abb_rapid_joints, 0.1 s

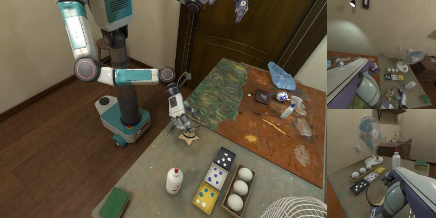R joints 29 26 -45 87 -15 -70 133, 629 -190 51, 65 25 -72, 35 -94 0, 74, tips 14 7 122, 21 99 120, 4 93 123, -12 92 120, -28 91 104. L joints 62 29 -31 103 63 -86 80, 574 43 417, -7 -77 -63, -96 -13 27, 93, tips 15 10 122, 21 -103 119, 4 -105 123, -13 -106 119, -28 -102 98. Torso joints 475. Camera 765 -624 603, -37 56 -74, 82 58 3
T_ROB_R: MoveAbsJ [29.4,25.6,-45.5,87.0,-15.3,-69.9,132.7], vmax, fine, tool0;
T_ROB_R: g_MoveTo 73.8;
T_ROB_R: Set_thumb [14.4,7.2,122.2];
T_ROB_R: Set_index [20.8,98.8,120.4];
T_ROB_R: Set_middle [3.6,93.2,122.5];
T_ROB_R: Set_ring [-12.4,91.7,119.6];
T_ROB_R: Set_little [-27.5,91.0,103.5];
T_ROB_L: MoveAbsJ [62.0,29.0,-31.1,102.7,63.3,-86.0,79.9], vmax, fine, tool0;
T_ROB_L: g_MoveTo 93.1;
T_ROB_L: Set_thumb [15.0,9.7,122.0];
T_ROB_L: Set_index [21.3,-103.4,119.1];
T_ROB_L: Set_middle [4.0,-104.9,122.9];
T_ROB_L: Set_ring [-12.6,-105.6,119.4];
T_ROB_L: Set_little [-28.4,-101.5,98.4];
Set_torso [475.0];

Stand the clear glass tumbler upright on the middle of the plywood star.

T_ROB_R: MoveAbsJ [29.6,24.9,-45.6,85.5,-14.5,-70.0,131.8], vmax, fine, tool0;
T_ROB_R: g_MoveTo 58.9;
T_ROB_R: Set_thumb [16.1,29.2,119.6];
T_ROB_R: Set_index [20.8,89.5,122.5];
T_ROB_R: Set_middle [4.0,82.0,121.9];
T_ROB_R: Set_ring [-12.4,91.3,119.6];
T_ROB_R: Set_little [-27.4,91.0,103.8];
